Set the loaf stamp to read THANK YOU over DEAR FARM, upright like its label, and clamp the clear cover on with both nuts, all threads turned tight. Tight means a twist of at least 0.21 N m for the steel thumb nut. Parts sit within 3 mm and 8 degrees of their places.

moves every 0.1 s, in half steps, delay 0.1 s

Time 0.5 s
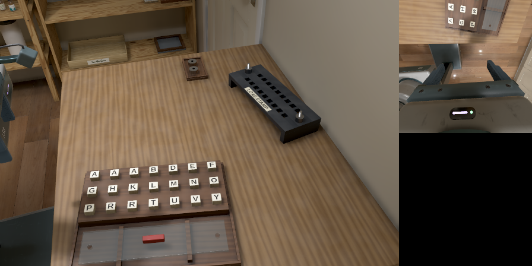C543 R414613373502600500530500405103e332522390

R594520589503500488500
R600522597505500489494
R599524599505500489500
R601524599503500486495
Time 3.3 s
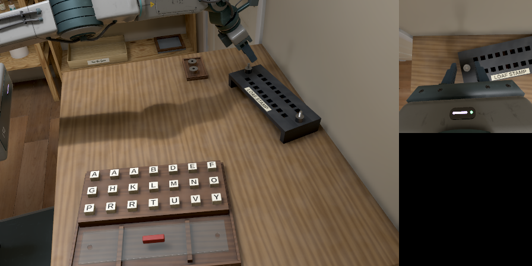C543 R538648496550585516530500405041e434586441

R500498498
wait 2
R500502500
R500512498
R499526498
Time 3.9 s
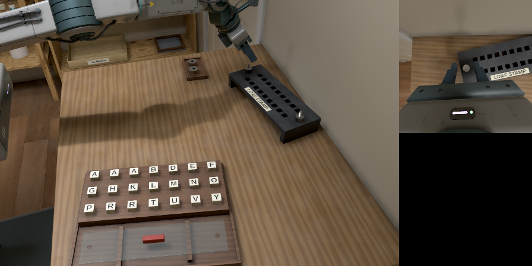C543 R538648496551585516530500404041e434586441

R499542498
R498550500
R500546500
R500534500
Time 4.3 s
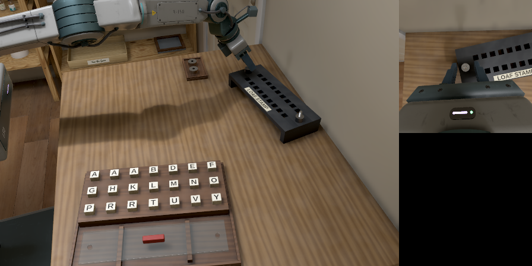C543 R538656495550585516530500404041e434589440

R500518500
hold
hold
R500498500500500500472
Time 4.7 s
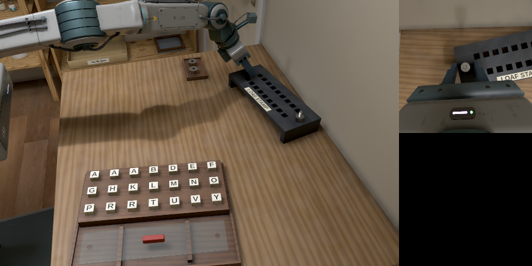C543 R538660495551585516530500404041e435592441

hold
hold
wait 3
R497494497
R489490495
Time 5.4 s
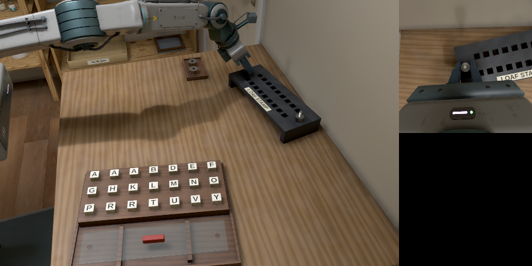C543 R538660495551585516529500404021e435592441

R469488490
R450488484
R435488480e486440439
R427492478e482440440
